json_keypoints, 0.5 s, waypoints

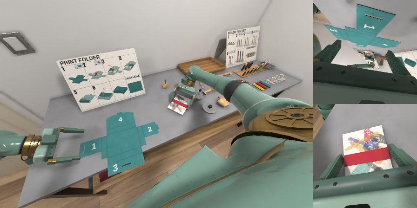R 441 -410 18, -30 66 -69, 91 42 0, 110. L 466 151 75, -19 -77 -61, 97 -24 0, 110. Base. Camera 148 -42 530, 55 -35 -76, -54 -84 0
{"right": {"points": [476.8, -488.9, 101.2, 381.6, -437.0, 18.3, 499.7, -382.8, 18.5]}, "left": {"points": [488.7, 243.7, 148.1, 529.4, 135.6, 75.4, 403.1, 166.5, 75.1]}, "base": [0.0, 0.0, 0.000]}

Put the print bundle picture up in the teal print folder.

{"right": {"points": [476.8, -488.4, 105.6, 388.4, -433.4, 22.7, 493.0, -385.5, 22.8]}, "left": {"points": [489.2, 243.7, 152.6, 529.8, 135.6, 80.0, 403.6, 166.5, 79.6]}, "base": [0.1, -0.1, 0.000]}
